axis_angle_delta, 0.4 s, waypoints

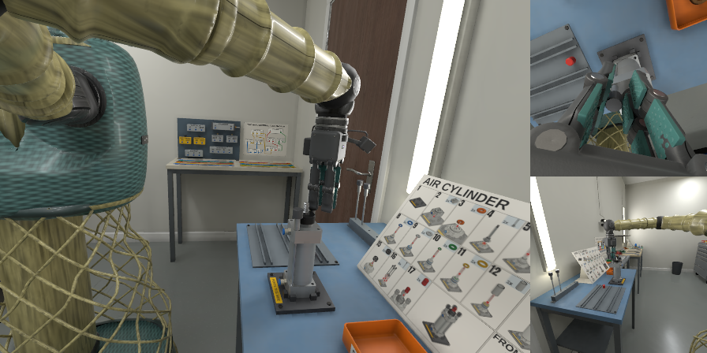R 676 -393 217, 0 0 -100, -62 -79 0, 20. Base. Camera 471 -862 376, 16 96 -22, 99 -15 6

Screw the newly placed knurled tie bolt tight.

position: -0.4 -0.3 0.0; rotation: -0.01 0.02 -1.00 17.1; gripper: 3.5
base: 0.0 0.0 0.0
